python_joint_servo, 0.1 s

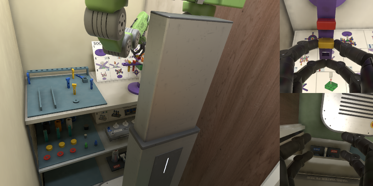R joints -4 -12 -11 84 155 88 58, 215 -186 610, -21 0 -98, -17 99 3, 50, tips 18 -33 147, 18 33 147, -18 33 147, -18 -33 147. L joints -41 50 26 32 131 123 85, 583 -208 1069, 20 -2 -98, 5 100 -1, 20, tips 19 17 146, 18 -19 146, -18 -5 141, -18 5 142. Torso joints 780. Base. Camera -535 403 1469, 74 -46 -49, -46 -88 13
right.servo_j([-0.069, -0.202, -0.195, 1.473, 2.707, 1.528, 1.016])
right.gripper.move(0.050)
right.move_thumb(0.018, -0.033, 0.147)
right.move_index(0.018, 0.033, 0.147)
right.move_middle(-0.018, 0.033, 0.147)
right.move_ring(-0.018, -0.033, 0.147)
left.servo_j([-0.724, 0.880, 0.457, 0.550, 2.284, 2.139, 1.482])
left.gripper.move(0.020)
left.move_thumb(0.019, 0.017, 0.146)
left.move_index(0.018, -0.019, 0.146)
left.move_middle(-0.018, -0.005, 0.141)
left.move_ring(-0.018, 0.005, 0.142)
torso.move(0.780)
base.move(0.000, 0.000, 0.000)

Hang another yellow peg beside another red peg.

right.move_ring(-0.018, -0.034, 0.147)
left.gripper.move(0.021)
left.move_thumb(0.019, 0.018, 0.146)
left.move_index(0.018, -0.020, 0.146)
left.move_middle(-0.018, -0.006, 0.141)
left.move_ring(-0.018, 0.006, 0.142)
